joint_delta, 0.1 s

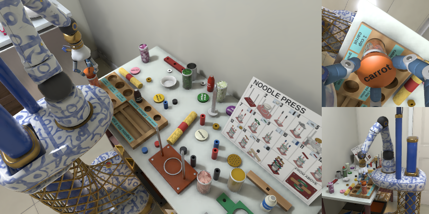R joints -94 16 -45 139 22 31 31, 242 234 153, 1 1 -100, 100 0 1, 50, tips 0 -32 146, 31 17 146, -27 16 146. Torso joints 565. Base. Camera 31 -720 878, 34 54 -77, 77 -63 -10

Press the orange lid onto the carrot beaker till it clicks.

R504500503501504498495485t500521492i474484489m525485488 B500500500
